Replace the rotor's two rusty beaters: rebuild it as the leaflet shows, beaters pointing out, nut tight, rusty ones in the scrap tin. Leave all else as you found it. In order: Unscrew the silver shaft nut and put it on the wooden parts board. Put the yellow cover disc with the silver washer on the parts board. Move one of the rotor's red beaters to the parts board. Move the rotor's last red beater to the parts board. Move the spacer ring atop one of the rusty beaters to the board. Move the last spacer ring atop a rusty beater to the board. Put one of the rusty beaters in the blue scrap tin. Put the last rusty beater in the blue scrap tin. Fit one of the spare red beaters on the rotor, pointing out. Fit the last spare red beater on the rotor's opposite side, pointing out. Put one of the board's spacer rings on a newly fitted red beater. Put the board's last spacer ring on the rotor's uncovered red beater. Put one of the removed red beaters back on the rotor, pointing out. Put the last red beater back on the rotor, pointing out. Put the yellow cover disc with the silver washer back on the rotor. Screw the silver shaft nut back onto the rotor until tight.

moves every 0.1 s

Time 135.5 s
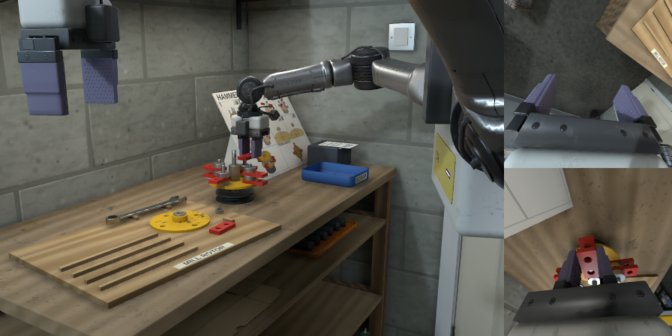C514 R501579602500600500584500445028e582519597 L456519390500600499522501598094e523471342

R500510500
R500508500
R500504500
hold
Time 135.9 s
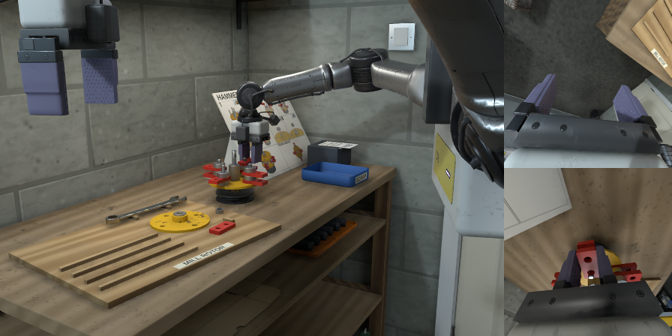C514 R501582602500600500584500446028e581520597 L456519390500600499522501598094e523471342

hold
R500501500500500500513
hold
hold
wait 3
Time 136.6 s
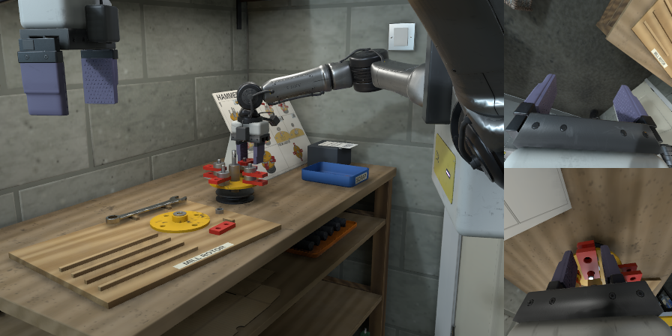C514 R501583602500600500584500446041e581520597 L456519390500600499522501598094e523471342

R500500500
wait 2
R500494500
R500486500
R499475498
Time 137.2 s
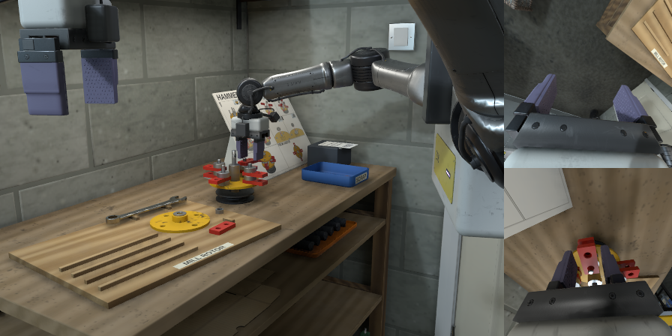C514 R501579602500600500584500446041e582520597 L456519390500600499522501598094e523471342

R499468494e501488499
R496469482e499486498
R494476470
R492487459
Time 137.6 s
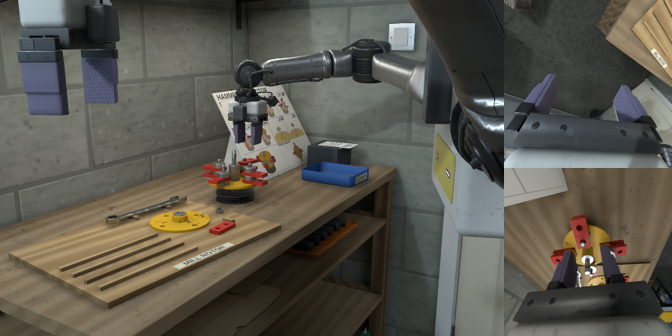C514 R499567593500600500584500446041e582515596 L456519390500600499522501598094e523471342

R491496454
R490504452
R490508451e481494493
R490511450
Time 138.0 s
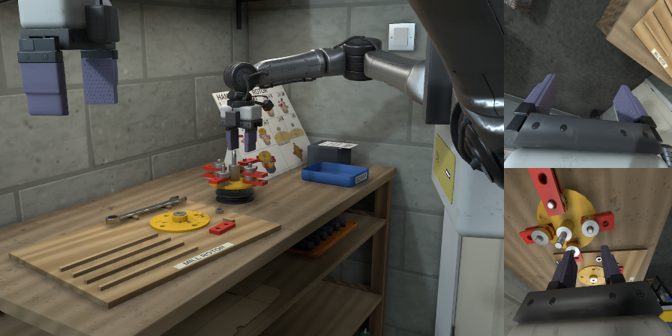C514 R495569572500600500584500446041e575513594 L456519390500600499522501598094e523471342

R490512450
R490514450
R490514450
R490513450500501500500e469496484
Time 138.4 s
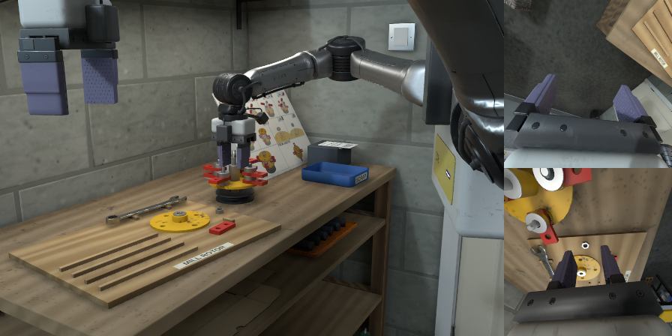C514 R491575551500600500584500445041e563512589 L456519390500600499522501598094e523471343

R490513450e468496482
R490513450e467498480
R490514450e467500478
R491515452
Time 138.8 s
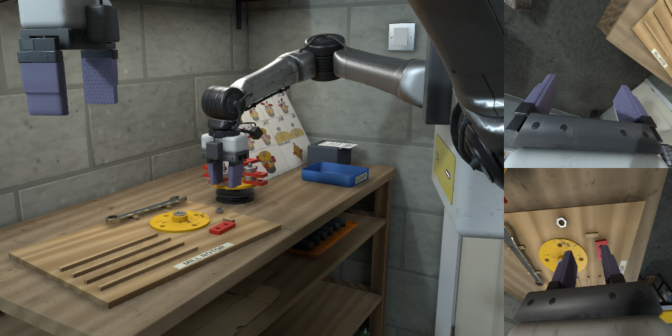C514 R487581529500600501583500445041e549511581 L456519390500600499522501598094e523471343

R491518456
R492523463
R494527472
R498523484
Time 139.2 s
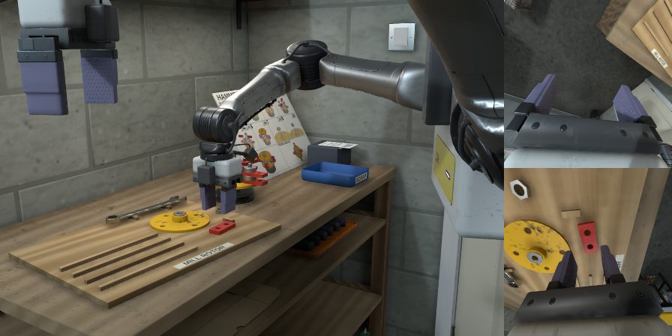C514 R484591515501600500583500445041e537516571 L456519390500600499522501598094e523471343

R500516493
R499508499
R499503500
hold
hold
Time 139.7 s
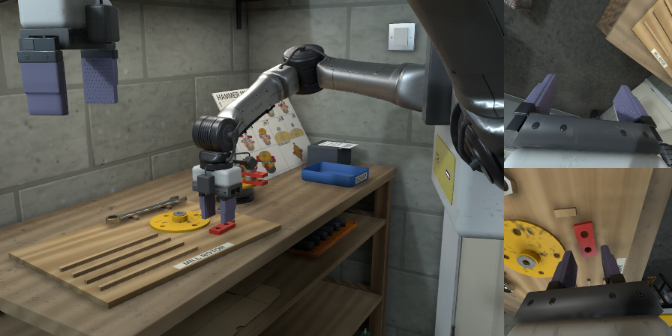C514 R484594514500600500583500445041e536518570 L456519390500600499522501598094e523471343

hold
R500504500
R500508500
R500512500499500500500
R500514500499500500460
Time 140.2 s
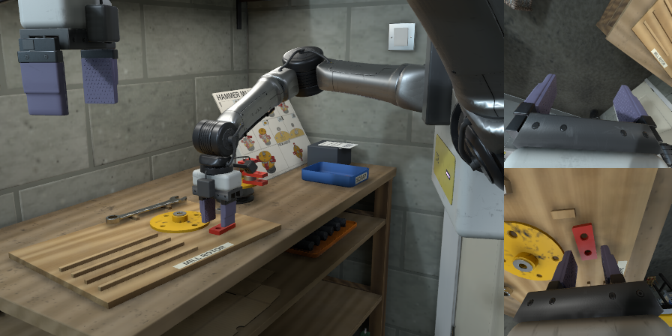C514 R484597514500600500583500445041e535520570 L456519390500600499522501598094e523471343

R500513500
R500509500
hold
hold
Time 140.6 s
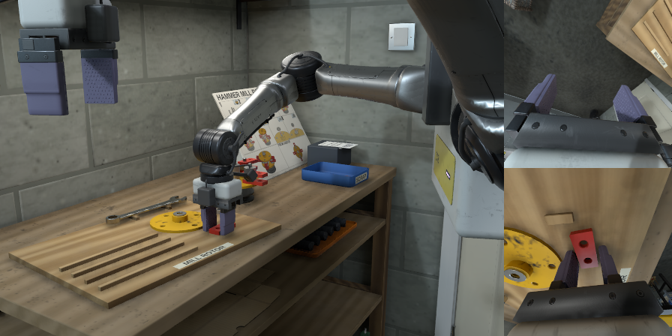C514 R484601514500600499583499445036e535522570 L456519390500600499522501598094e523471343

R500500500
hold
hold
hold
R500494500
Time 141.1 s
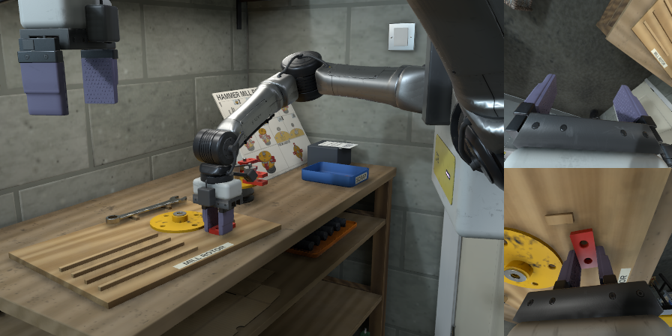C514 R484601514500600499583499445028e535522570 L456519390500600499522501598094e523471343

R500487501e501490500
R499479505
R498474511
R498472522
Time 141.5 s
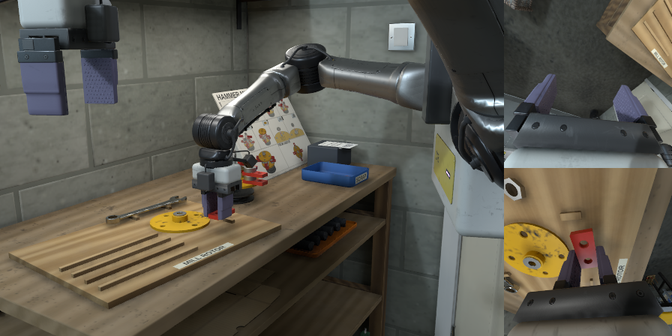C514 R484592517500600499583499445028e537518571 L456519390500600499522501598094e523471342

R498473533
R497476542
R497478547
R497478549e523492516
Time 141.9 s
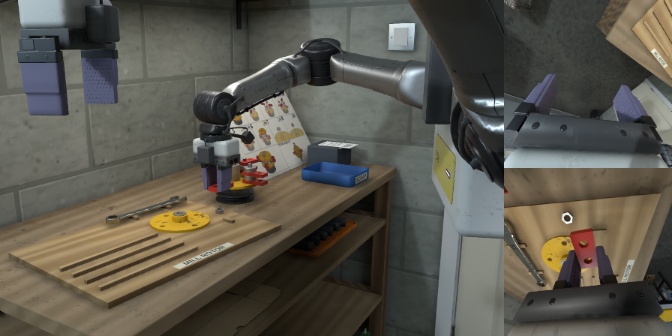C514 R483581535500600499583499445028e546514579 L456519390500600499522500598094e523471342

R496478549e522492514
R496478548e520494512
R497479548e518497511
R497482546e515498509
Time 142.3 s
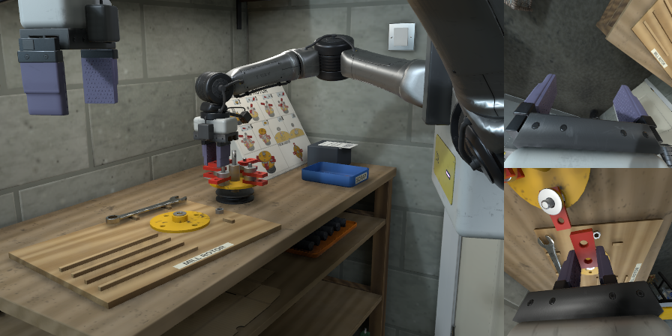C514 R481572556500600499583499445028e555512585 L456519390500600499522500598094e523471342

R497488543e512500507
R497499534501499500500e506503504
R498510524e504506503
R499514512e500505501
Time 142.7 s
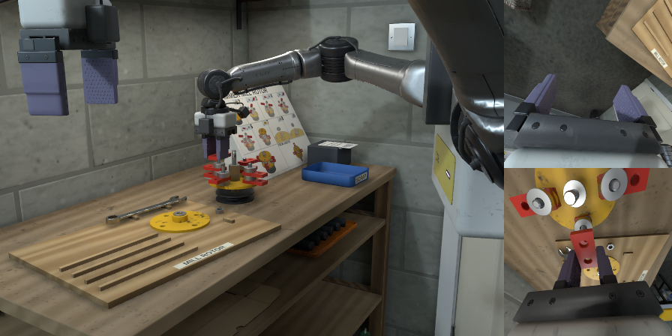C514 R480573569500600499584499445028e559513587 L456519390500600499522501598094e523471342

R500512504
R500506500
hold
hold
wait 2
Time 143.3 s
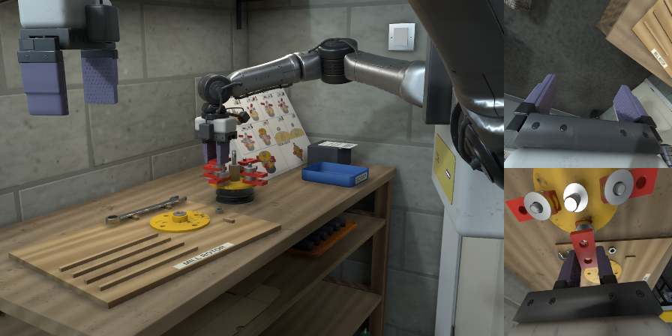C514 R480575569500600500584500445028e558514587 L456519390500600499522501598094e523471343

R499502499
R498505498
R498507498
R499508500
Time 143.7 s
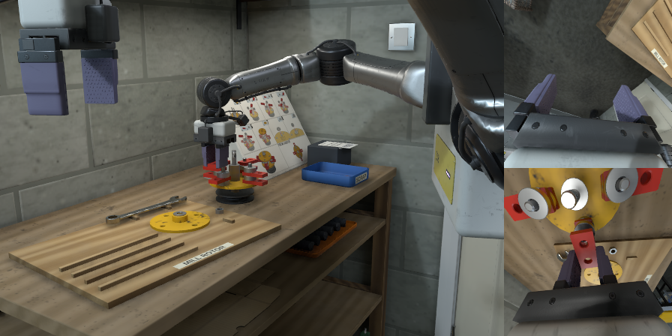C514 R479578569500600500584500446028e557515587 L456519390500600499522501598094e523471343

R500510501
R500511500
R500512500500500501500
R500508500
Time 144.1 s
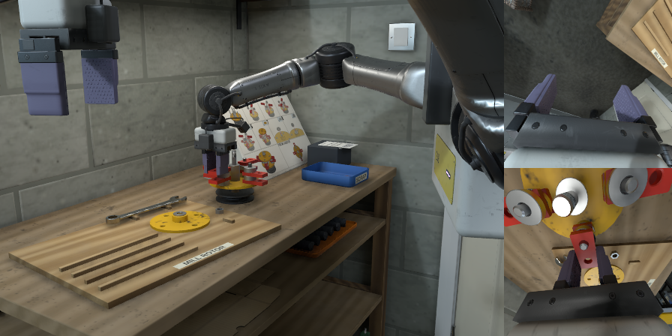C514 R480582569500600500584500445028e557517587 L456519390500600499522501598094e523471343

hold
hold
R500502500500500500513
hold
hold
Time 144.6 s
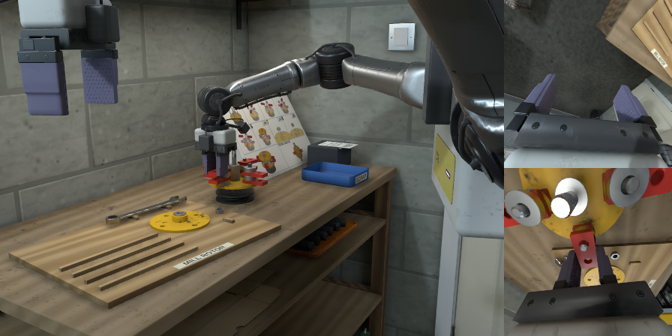C514 R480583569500600500584500445032e557517587 L456519390500600499522501598094e523471343

hold
hold
hold
R500493500
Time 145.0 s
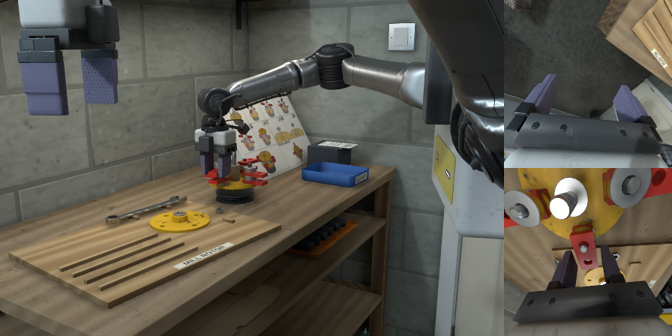C514 R480583569500600500584500445041e557517587 L456519390500600499522501598094e523471343

R499486499500500500508
R497478495500498500500
R493476487500496500500
R487487473500493500500
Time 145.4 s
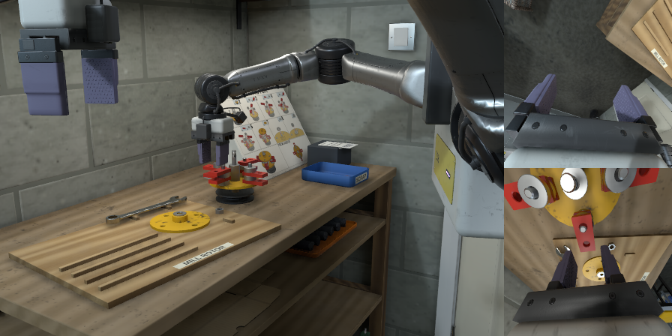C514 R478574565500600500586500449044e556514586 L456519390500600499522501598094e523471343

R482501461500490500500
R479512455500487500500e470500479
R478516455500487500500
R479517456500487500500
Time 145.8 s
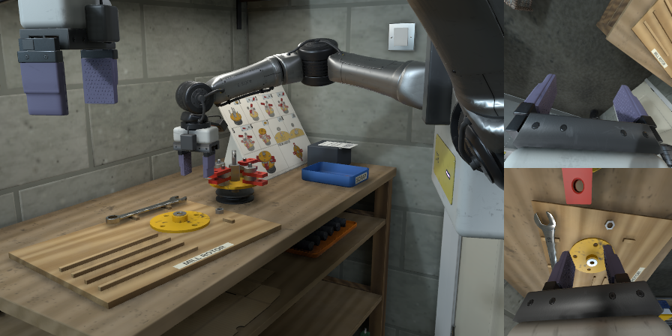C514 R469579546500600500594500465049e544514578 L456519390500600499522501598094e523471343

R479517456500487500500
R481519461500489500500
R485521467500491500500
R491519480500494500500
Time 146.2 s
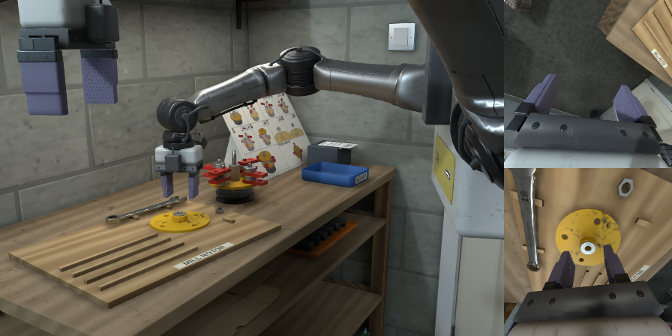C514 R462587531500600500598500480049e533519567 L456519390500600499522501598094e523471343

R496514491
R499507498
R500503500
hold
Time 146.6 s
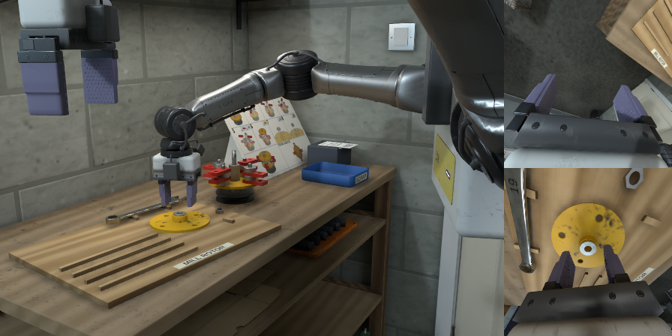C514 R461590530500600500598500481049e531521565 L456519390500600499522501598094e523471343

hold
hold
R500505500
R500510500499499501500
R500516500
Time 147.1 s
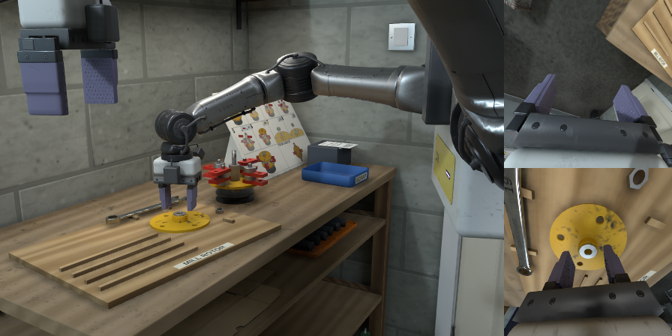C514 R461593530499600499598501481049e531522565 L456519390500600499522501598094e523471343

R500518501500500500460
R500516500500500500460
R500511499500500500460
hold
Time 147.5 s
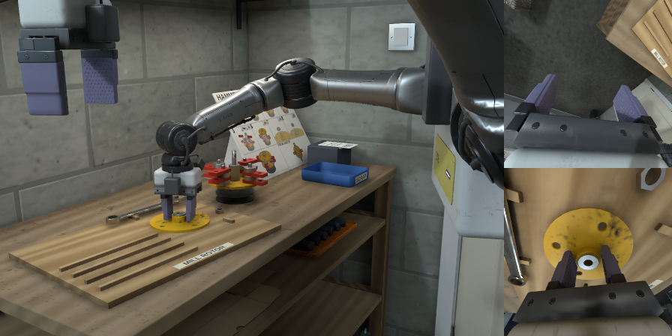C514 R461599530500600500598500481038e530526565 L456519390500600499522501598094e523471342

R500502500500500500460
R500500500500500500464
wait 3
R500494500
R500486501e503489502
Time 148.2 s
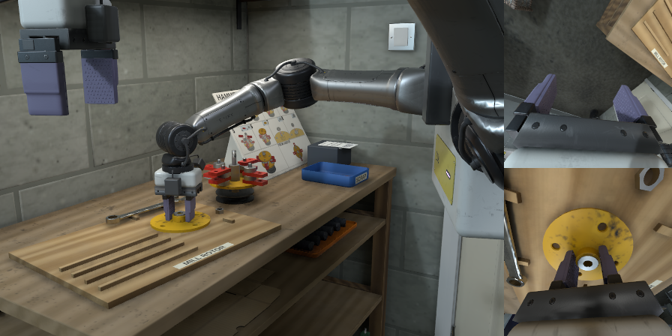C514 R461598530500600500598500481036e530526565 L456519390501600499522501598094e523471343

R501475504e504484504
R502468509e507481507
R507465516500499500500
R512466524500498500500
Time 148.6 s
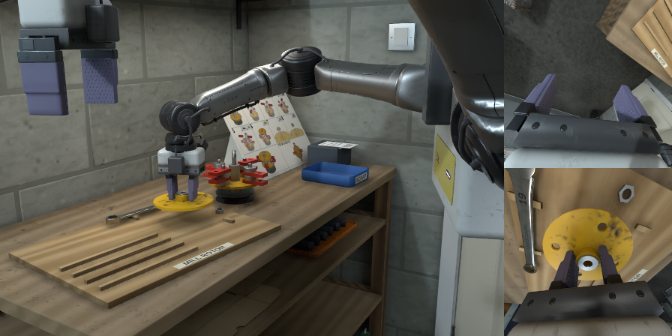C514 R463588533500600500598500482036e534519568 L456519390500600499522501598094e523471342

R516469533500497500500
R520472539500497500500
R522473542500496500500
R522473543500496500500
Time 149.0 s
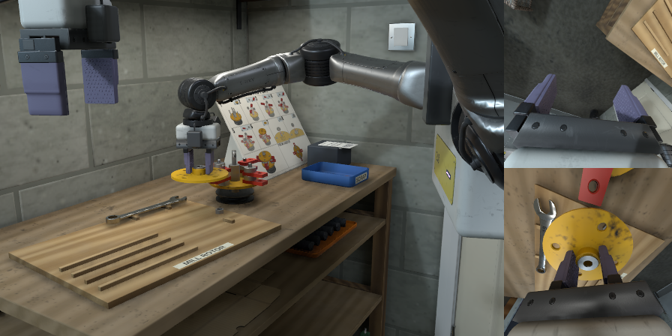C514 R473575551500600500599500488036e546514579 L456519390500600499522500598094e523471342

R522474544500497500500
R522474544500497500500e534492520
R522474544500496500500e532492517
R522475544500496500500e531494515
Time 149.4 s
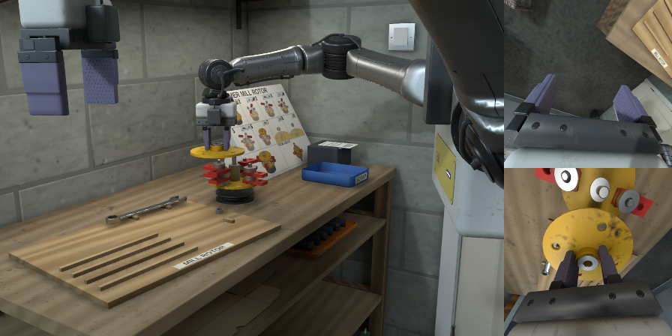C514 R482565569500600499600500493036e560511587 L456519390500600499522500598094e523471342

R521479542500497500500e528497513
R519485539500497500500
R515498530
R510510520501499500500
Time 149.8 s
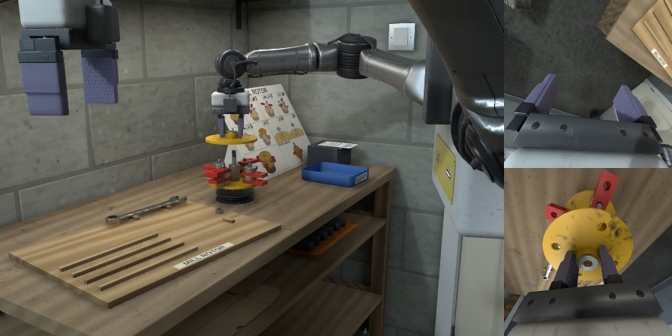C514 R490562584500600499600500497036e571512592 L456519390500600499522500598094e523471342

R505513510
R501510504
R499504501
hold
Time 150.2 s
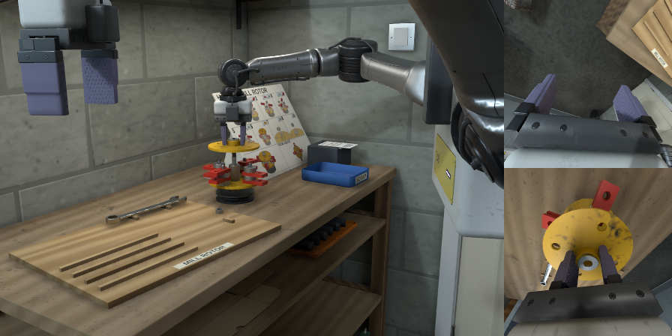C514 R491567585500600500600500497036e572514593 L456519390500600499522501598094e523471342

hold
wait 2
R500501500500499500500
R500504500
R500507500
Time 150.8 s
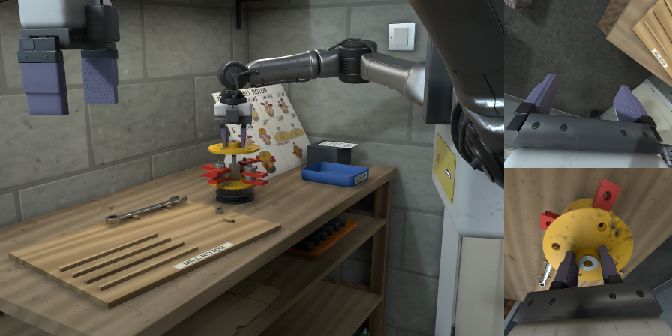C514 R491568585500600500600500498036e572515593 L456519390500600499522501598094e523471343

R499507500
R499508500
R499508500
R500507501
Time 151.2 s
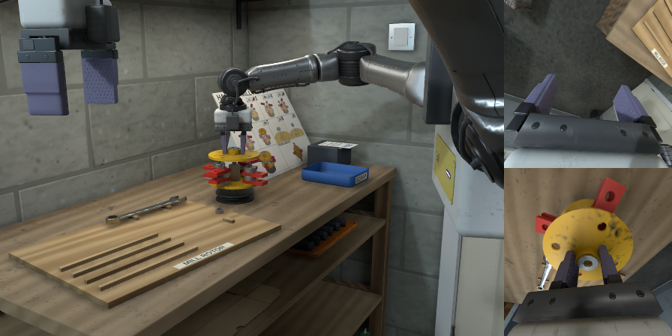C514 R491573585500600500600500498036e571516593 L456519390500600499522501598094e523471343

R500507501
R500507501
R500508500
R499507500
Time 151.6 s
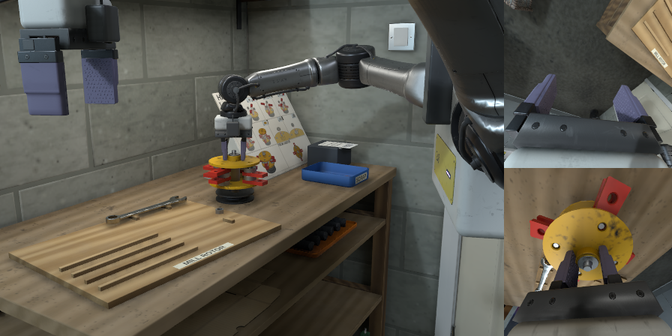C514 R491577585500600500600500498036e571518594 L456519390500600499522501598094e523471343

R499505500
R500502501
R500500501
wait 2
R500502501500500500513
hold
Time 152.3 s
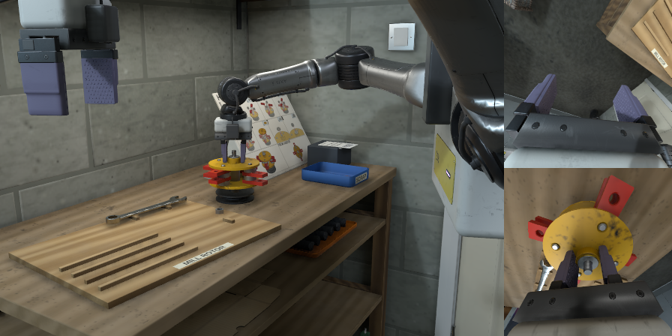C514 R490578585500600500600500498036e571518593 L456519390500600499522501598094e523471342

hold
hold
hold
hold
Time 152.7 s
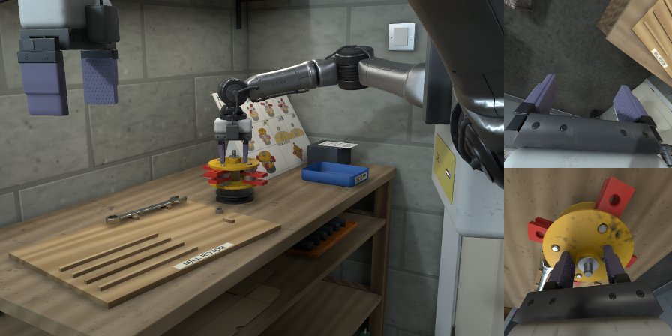C514 R490579585500600500600500498049e571519593 L456519390500600499522501598094e523471342

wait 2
R500494499
R500485499500500500483e501490499
R499473499e502488499
R498466496e500487498
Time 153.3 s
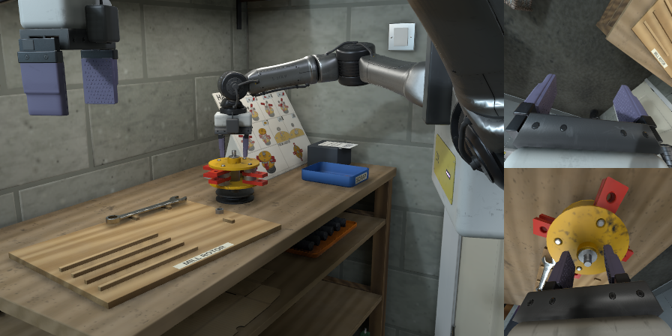C514 R490573585500600500600500498049e571516593 L456519390500600499522501598094e523471342

R496473481
R493486464500499500500
R491500452
R490511449
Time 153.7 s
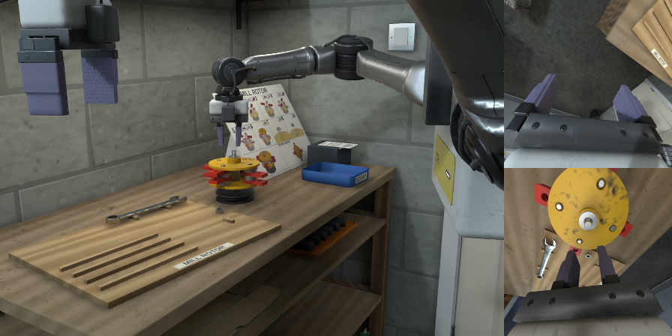C514 R488566572500600500600500499032e567512591 L456519390500600499522501598094e523471343

R490518451500499500500
R490523455e475502488
R492530462e476504488
R494536469
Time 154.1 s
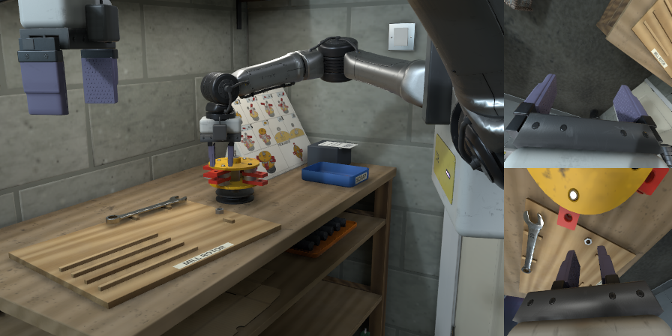C514 R484576553500600500600500500032e557513586 L456519390500600499522501598094e523471343

R497539480
R498538488
R499530494
R499520498
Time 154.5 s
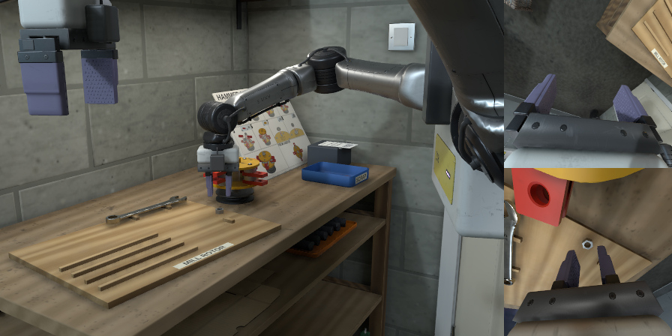C514 R483591546500600500600500499032e551520584 L456519390500600499522501598094e523471343

R500510500
hold
hold
hold
hold
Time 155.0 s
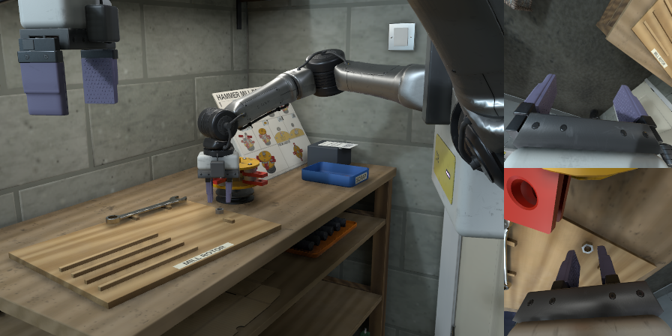C514 R483593546500600500600500499032e551521584 L456519390500600499522501598094e523471343

R500504500
R500509500500500499500
R500513500
R500514500500500500468
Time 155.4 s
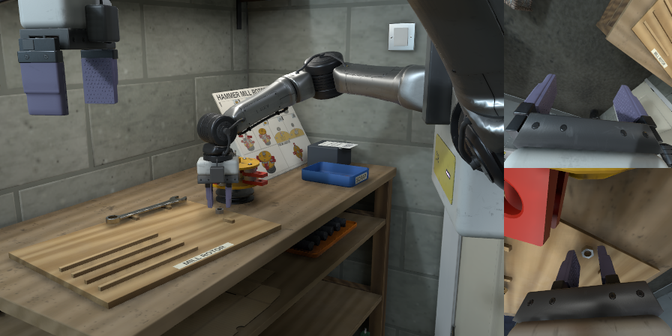C514 R483597546500600500600500499032e550523583 L456519390500600499522501598094e523471343

R500513500
R500509500
R499504500
hold
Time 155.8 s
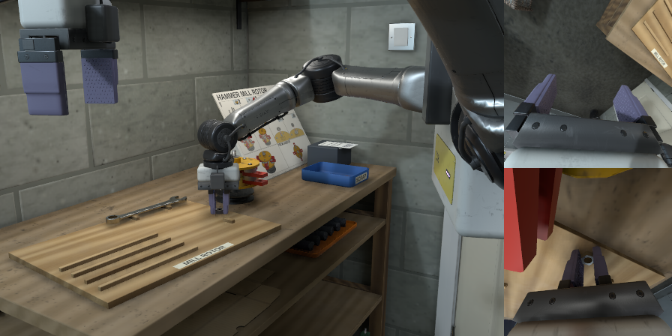C514 R483601546500600500600500499019e550525583 L456519390500600499522501598094e523471343

hold
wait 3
R500494500
R500486500
R500477501e503486501
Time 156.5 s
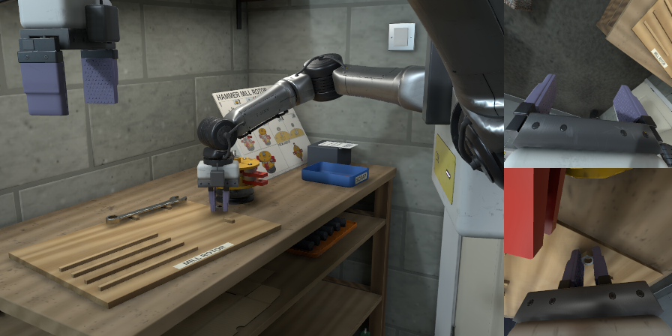C514 R483599546500600500600500499018e550523583 L456519390500600499522501598094e523471343

R501472503500498500500
R501468506500496500500
R502467509500494500500
R503466515500489499500
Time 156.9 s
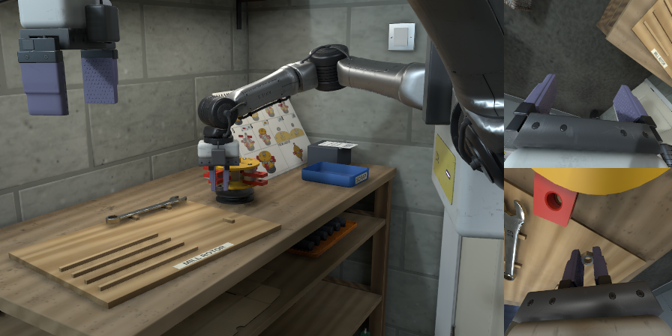C514 R483585549500600500600500505018e554517585 L456519390500600499522501598094e523471342

R504465521500485499500
R505466530500479500500
R507468537500474500500
R509471542500470500500
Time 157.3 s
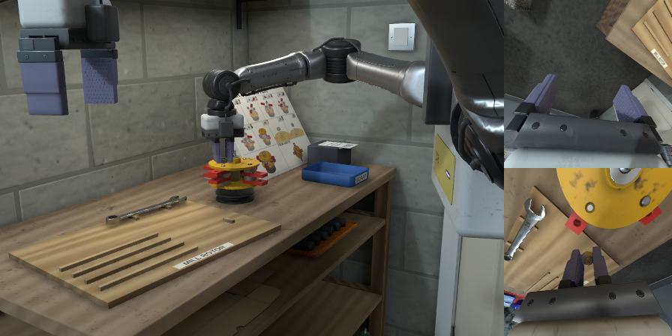C514 R485571561500600500594500534018e562514589 L456519390500600499522500598094e523471342

R509475546500467500500e521495509
R509481546500467500500e517495507
R508489542501470499500e515500506
R506502532501476500500e510506505
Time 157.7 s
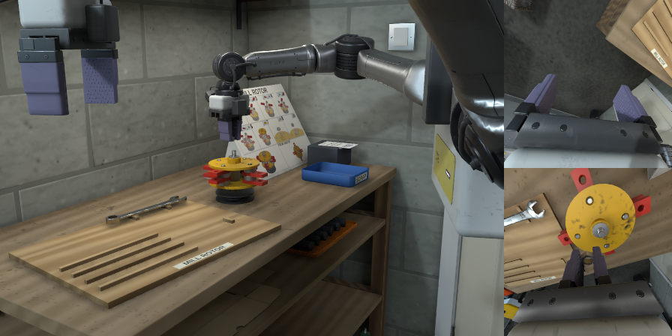C514 R489562580500600500569500573018e570512592 L456519390500600499522500598094e523471342

R504513522500483500500e507509504
R502516511500491500500e503507502
R501513504e501504501
R500507500
